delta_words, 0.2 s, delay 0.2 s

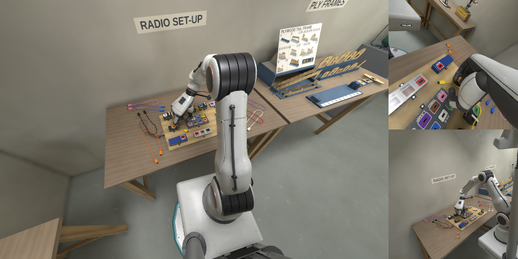R -63 656 524, 3 100 -3, -80 0 -60, 11, tips 24 43 155, 25 90 157, 9 62 105, -14 57 93, -30 56 85. Base. Camera 714, 0 81 58, 100 0 0

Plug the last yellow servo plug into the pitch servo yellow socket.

R down 4 away 7 cw 22 close 1t500500501i500500500m500500500r500500501l501500500 B500500500
